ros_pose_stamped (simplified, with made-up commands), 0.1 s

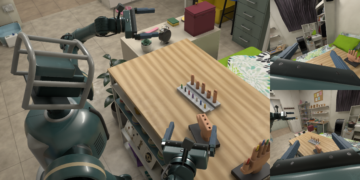R 411 -196 1241, 50 86 -7, 86 -49 13, 110. L 433 327 1306, 99 -10 -7, -12 -90 -42, 110. Base. Camera 204 -701 1878, 9 75 -66, 98 -20 -10
right_pose: {position: {x: 0.4114, y: -0.1958, z: 1.2409}, orientation: {x: -0.609, y: -0.405, z: -0.612, w: 0.302}}
right_gripper: {position: 0.1100}
left_pose: {position: {x: 0.4334, y: 0.3267, z: 1.3060}, orientation: {x: -0.706, y: 0.193, z: -0.673, w: 0.112}}
left_gripper: {position: 0.1100}
base: {forward: 0.0000, left: 0.0000, turn_left: 0.000}

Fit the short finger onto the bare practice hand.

right_pose: {position: {x: 0.4110, y: -0.1954, z: 1.2408}, orientation: {x: -0.609, y: -0.405, z: -0.612, w: 0.302}}
left_pose: {position: {x: 0.4331, y: 0.3269, z: 1.3061}, orientation: {x: -0.705, y: 0.193, z: -0.673, w: 0.111}}
base: {forward: 0.0184, left: 0.0280, turn_left: -0.041}
